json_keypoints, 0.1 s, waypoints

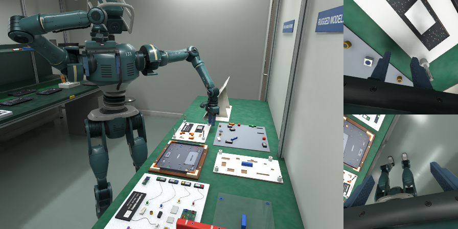R 392 -141 465, 0 0 -100, 0 -100 0, 110. L 188 589 48, 0 0 -100, -98 19 0, 40. Base. Camera 1384 -361 616, -83 45 -32, 48 88 0
{"right": {"points": [392.0, -140.7, 584.6, 392.0, -75.7, 464.7, 392.0, -205.7, 464.6]}, "left": {"points": [187.2, 589.1, 167.9, 158.1, 594.8, 47.8, 217.0, 583.5, 48.0]}, "base": [0.0, 0.0, 0.000]}

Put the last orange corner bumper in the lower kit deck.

{"right": {"points": [392.3, -140.6, 583.7, 392.3, -75.5, 463.7, 392.3, -205.5, 463.7]}, "left": {"points": [190.1, 677.7, 167.9, 160.8, 678.7, 47.8, 219.9, 678.3, 48.0]}, "base": [0.0, 0.3, 0.000]}
